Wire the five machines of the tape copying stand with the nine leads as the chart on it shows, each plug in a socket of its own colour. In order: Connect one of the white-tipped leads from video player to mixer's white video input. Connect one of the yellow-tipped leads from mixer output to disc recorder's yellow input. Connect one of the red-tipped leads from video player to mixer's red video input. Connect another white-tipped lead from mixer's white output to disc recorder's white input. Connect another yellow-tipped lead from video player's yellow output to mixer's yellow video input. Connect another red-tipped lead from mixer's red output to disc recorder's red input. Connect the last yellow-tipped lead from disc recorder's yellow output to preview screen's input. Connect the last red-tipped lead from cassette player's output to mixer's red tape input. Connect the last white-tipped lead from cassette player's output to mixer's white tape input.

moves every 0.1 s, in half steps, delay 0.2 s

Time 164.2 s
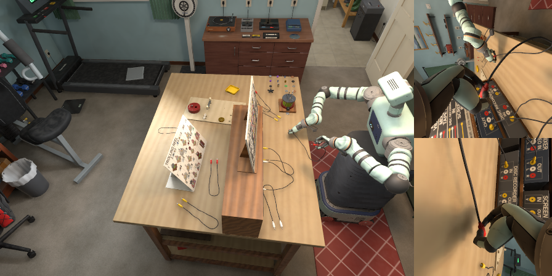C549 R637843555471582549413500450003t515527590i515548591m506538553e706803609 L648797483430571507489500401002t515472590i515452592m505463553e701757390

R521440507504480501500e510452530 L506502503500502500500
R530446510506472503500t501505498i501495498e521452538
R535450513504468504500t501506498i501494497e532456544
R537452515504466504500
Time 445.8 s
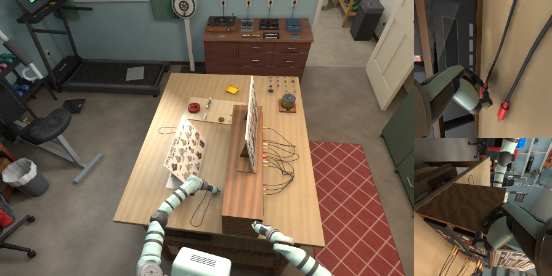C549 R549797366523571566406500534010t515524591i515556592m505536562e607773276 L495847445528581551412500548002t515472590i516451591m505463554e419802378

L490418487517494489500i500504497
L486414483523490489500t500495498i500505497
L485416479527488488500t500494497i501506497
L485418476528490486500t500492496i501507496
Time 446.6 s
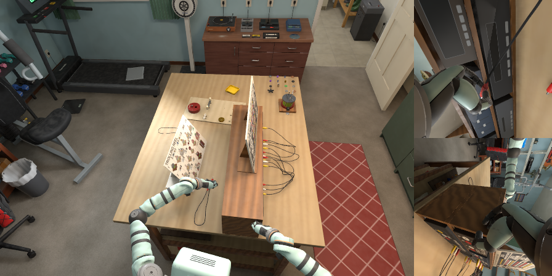C549 R549797366523571566406500534010t515524591i515556592m505536562e608773275 L490812439530557577407500536003t515472590i515451591m505462553e395789376

L485412479530490490500
L486410480530490490500
L487406481531492492500
L489404483531492492500
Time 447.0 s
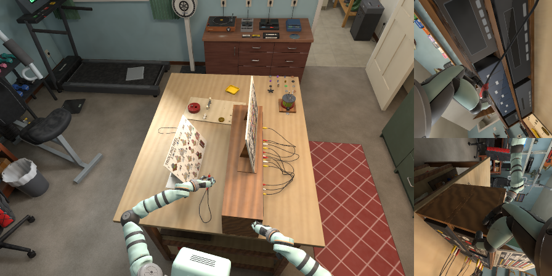C549 R549797366523571566406500534010t515524591i515556592m505536562e608773276 L487793435526536589404500528002t515472590i515452592m505462553e388786373

L489404483531492492500
L487404481531492492500
L487404481530492493500
L489404483530494493500
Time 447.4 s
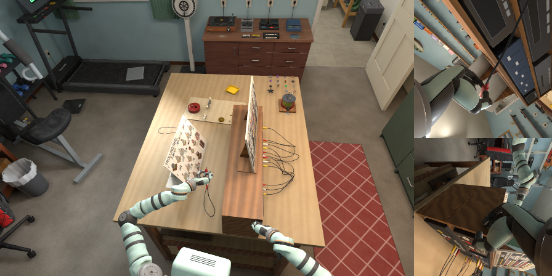C549 R549797366523571566406500534010t515524591i515556592m505536562e608773276 L484771431522513597402500522002t515472590i515452592m505462553e386784372

L489404486528494495500t501491496i502509495
L490408487524494496500t501490495i502509494
L492410486520494497500
L493412487516496499500t501492496i501508495
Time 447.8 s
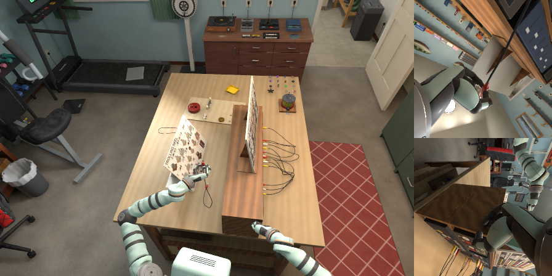C549 R549797366523571566406500534010t515524591i515556592m505536562e608773276 L482749428517490598401500517002t515472590i515452592m505462553e387780373

L493416490513498499500t501493497i501507496
L494422491510498499500
L496428493507498499500t501495498i501505497
L497438494504500499500
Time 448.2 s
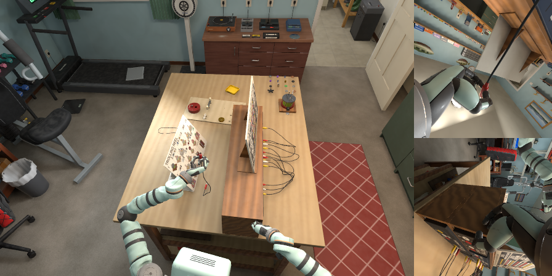C549 R549797366523571566406500534010t515524591i515556592m505536562e608773276 L480730426514478597401500514002t515472590i515452592m505462553e389772374

L499444496t500496498
L497448497501500499500i501505498
L497450497
L500448497
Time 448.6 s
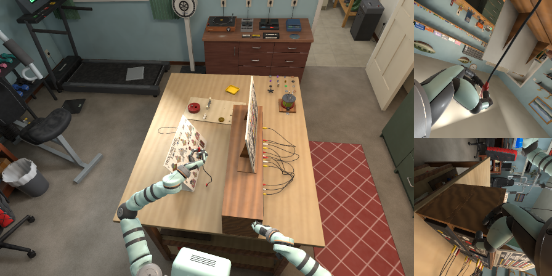C549 R549797366523571566406500534010t515524591i515556592m505536562e608773276 L480716425513475596401500513003t515472590i515452592m505462553e391764374

L500446497
L499450496
L497454497
L497466497
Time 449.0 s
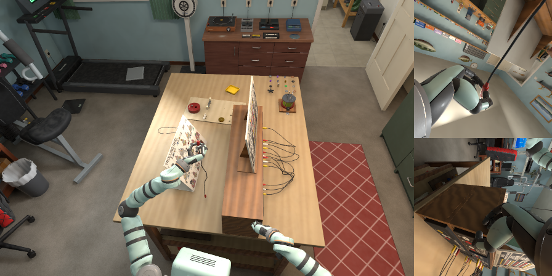C549 R549797366523571566406500534010t515524591i515556592m505536562e608773276 L480705426513474596401500513003t515472590i515452592m505462553e395758374

L499476496
hold
hold
hold
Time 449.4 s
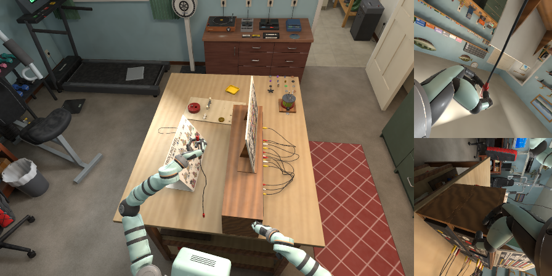C549 R549797366523571566406500534010t515524591i515556592m505536562e608773276 L480698425513474596401500513003t515472590i515452592m505462553e397754373

hold
R499496499
R496494499
R496494499
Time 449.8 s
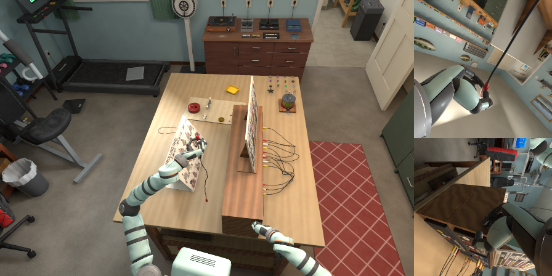C549 R549797366523571566406500534010t515524591i515556592m505536562e608773276 L480698425513474596401500513003t515472590i515452592m505462553e397753373

hold
hold
hold
hold
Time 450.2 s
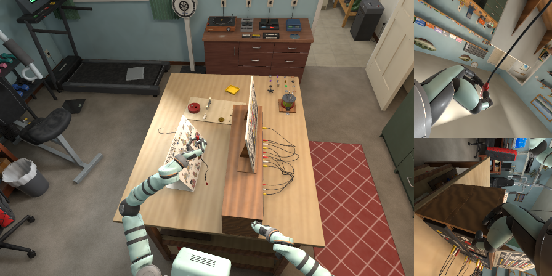C549 R548797366523571566406500534010t515524591i515556592m505536562e607773276 L480698425513474596401500513003t515472590i515452592m505462553e397753373

hold
hold
hold
B495499502
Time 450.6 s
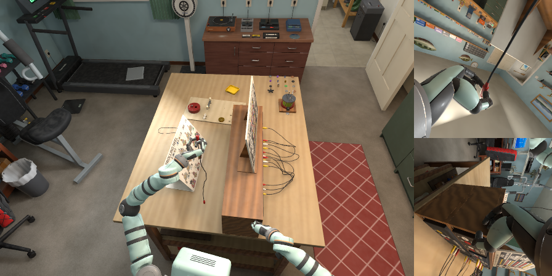C549 R548797366523571566406500534010t515524591i515556592m505536562e607773276 L480698425513474596401500513003t515472590i515452592m505462553e397753373

B484497506
L496492490 B472494510
B462491514
B453489517
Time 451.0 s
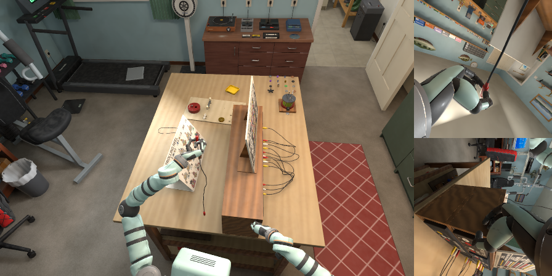C549 R547798365523572566406500533010t515524591i515556592m505536562e607773274 L478699424512475596401500512003t515472590i515452592m505462553e396753370

B446488519
B442487521
B439486523
B439485522
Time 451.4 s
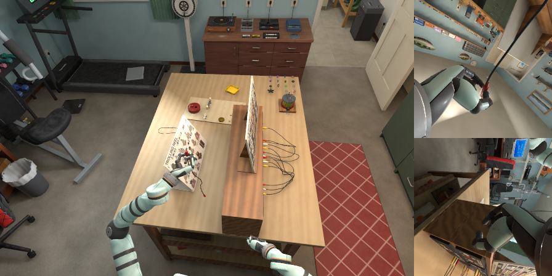C549 R540797346520571568404500528010t515524591i515556592m505536562e604773260 L468697401507474596400500508003t515472590i515452592m505462553e388753345

B441486521
B446488520
B454490517
B464492513
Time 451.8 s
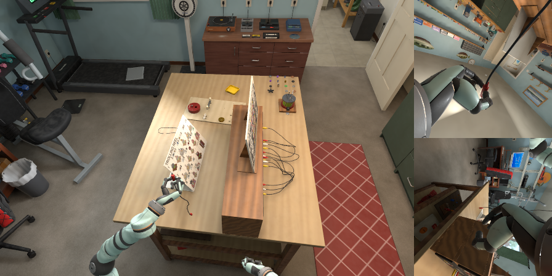C549 R531797324515571569402500521010t515524591i515556592m505536562e602773242 L456697374501474596400500501003t515472590i515452592m505462553e381753312

B474494509
B485496505
B495498502
B500495501
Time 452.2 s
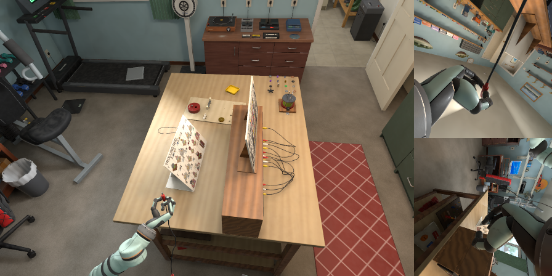C549 R527797309512571569401500517010t515524591i515556592m505536562e600774231 L449697356496474596400500496003t515472590i515452592m505462553e377754292

B501488502
B501480503
B501473504
B501467505
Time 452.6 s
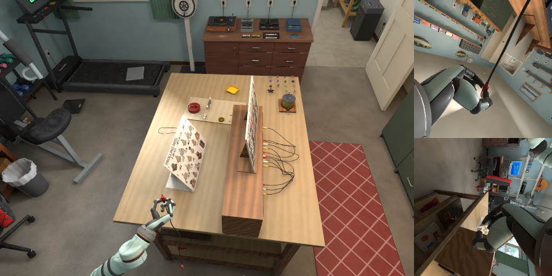C549 R528797309512571569401500517010t515524591i515556592m505536562e603774230 L450698356496474597400501496003t515472590i515452592m505462553e379754289

B501461506
B502456507
B502451508
B501446509
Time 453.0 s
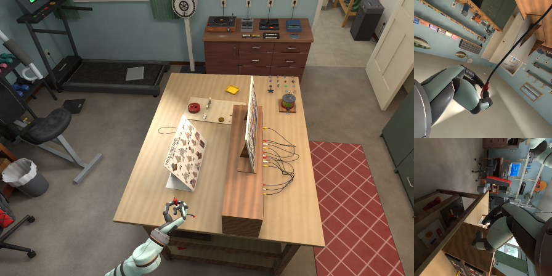C549 R541797307511571570401500515010t515524591i515556592m505536562e617773230 L462697352494474596400500494003t515472590i515452592m505462553e392753286

B501441509
B502437509
B502435510
B502432511
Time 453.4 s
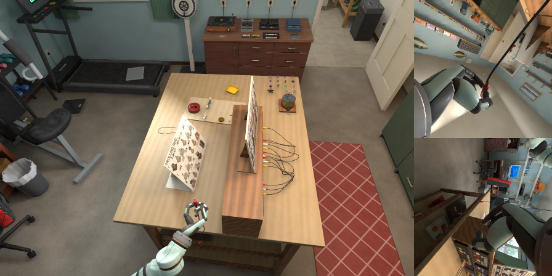C549 R561797306509571570401500512010t515524591i515556592m505536562e639773231 L481698349492474596400501492003t515472590i515452592m505462553e413753281

B502430511
B502430511
B502430511
B503430511
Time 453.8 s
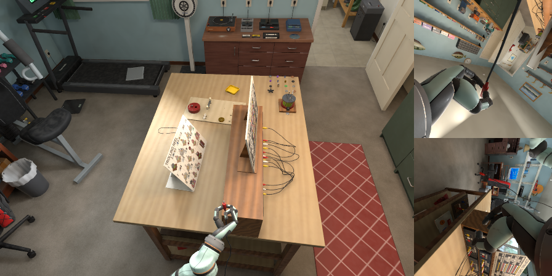C549 R588797306506571570400500509010t515524591i515556592m505536562e668773233 L507698346489474596401500488003t515472590i515452592m505462553e440753275

B503431511
B502433511
B501435510
B502438510
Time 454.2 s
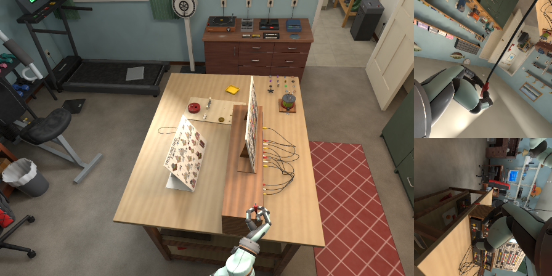C549 R615797306504571570400500506010t515524591i515556592m505536562e697773236 L533697343485474595401500485003t515472590i515452592m505462553e468753270

B502442509
B501446508
B501451508
B501456507
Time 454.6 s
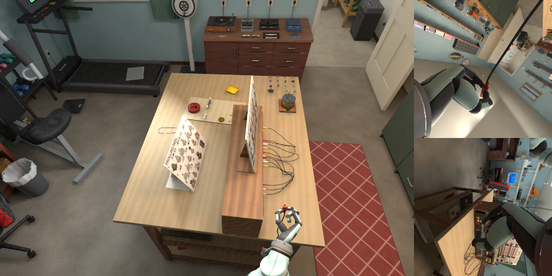C549 R640797307502571570400499503010t515524591i515556592m505536562e723773240 L556697342482474595402500482003t515472590i515452592m505462553e493753267

B501462506
B501468505
B500473502
B500479501
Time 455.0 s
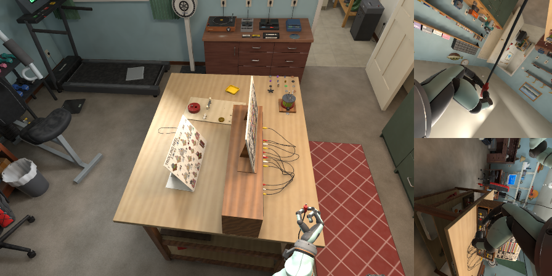C549 R656796307500571570400500500010t515524591i515556592m505536562e741773243 L571697340480474594402500479003t515472590i515452592m505462553e511754265

B500487502
B501495502
B506499501
B515499500
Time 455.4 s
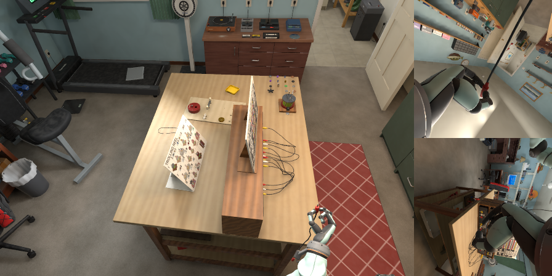C549 R665796308499571570400499500010t515524591i515556592m505536562e751774243 L581697340480474594402500479003t515472590i515452592m505462553e523753266

Lt500496499i501505497 B526498500
B538495502
B549492502
B554490500
